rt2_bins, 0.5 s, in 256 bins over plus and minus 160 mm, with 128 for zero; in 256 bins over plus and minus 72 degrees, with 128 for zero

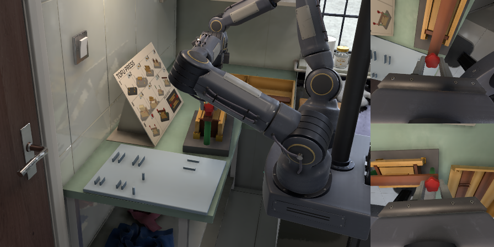R 467 -324 978, 0 0 -100, 27 -96 0, 35. L 414 -85 978, 0 0 -100, -92 -38 0, 35. Base. Camera 2 1231 1598, 32 -84 -45, -93 -37 3

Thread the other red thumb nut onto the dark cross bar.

0 128 128 128 128 128 127 146 128 128 127 128 128 128 146 128 128 128
